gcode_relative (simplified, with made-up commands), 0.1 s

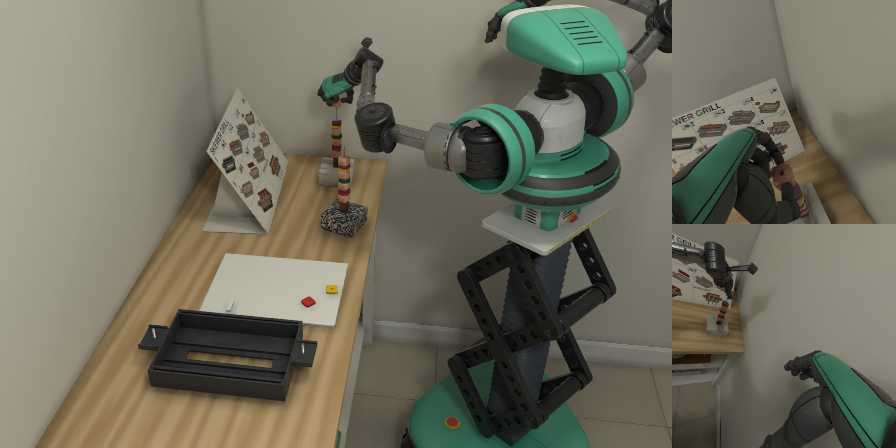R 330 -239 476, 0 0 -100, 100 0 0, 96, tips 15 -12 123, 21 106 124, 4 106 125, -13 107 122, -28 104 102. L 701 58 264, 25 -28 -93, -77 -64 -1, 14, tips 18 -26 107, 18 -65 108, 6 -45 63, -10 -42 56, -22 -42 51. Base. Camera -817 1378 1182, 63 -54 -56, -66 -75 -1

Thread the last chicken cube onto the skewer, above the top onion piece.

T2 G91 G1 X0.2 Y-0.1 Z-5.1 A0.0 B0.0 C0.0 S0.3
